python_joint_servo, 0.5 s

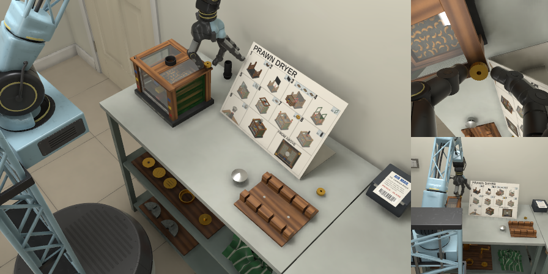R joints 14 32 6 107 -7 41 23, 682 -111 207, -2 -2 -100, 89 -45 0, 32, tips 0 -29 176, 30 122 159, 0 26 178, -30 120 161. Torso joints 589. Camera -138 -921 1066, 47 48 -74, 71 -71 0
arm.servo_j([0.241, 0.567, 0.097, 1.874, -0.117, 0.718, 0.397])
arm.gripper.move(0.032)
arm.move_thumb(0.000, -0.029, 0.176)
arm.move_index(0.030, 0.122, 0.159)
arm.move_middle(0.000, 0.026, 0.178)
arm.move_ring(-0.030, 0.120, 0.161)
torso.move(0.589)

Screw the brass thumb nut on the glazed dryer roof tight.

arm.servo_j([0.438, 0.582, 0.339, 1.885, -0.286, 0.719, -0.403])
arm.gripper.move(0.030)
arm.move_thumb(0.000, -0.028, 0.176)
arm.move_index(0.030, 0.124, 0.156)
arm.move_ring(-0.030, 0.125, 0.157)
